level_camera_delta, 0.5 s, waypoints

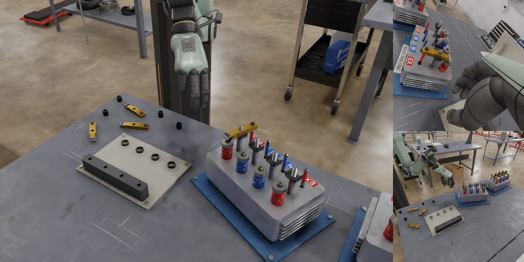R -1 502 805, 2 100 -4, 12 -4 -99, 32, tips 19 30 149, 31 82 150, 8 82 150, -13 49 80. Base. Camera 703, 0 61 79, 100 1 0

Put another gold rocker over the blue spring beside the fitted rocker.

R376583626501556501499t500500500i500500500m500501500r500500500 B500500500
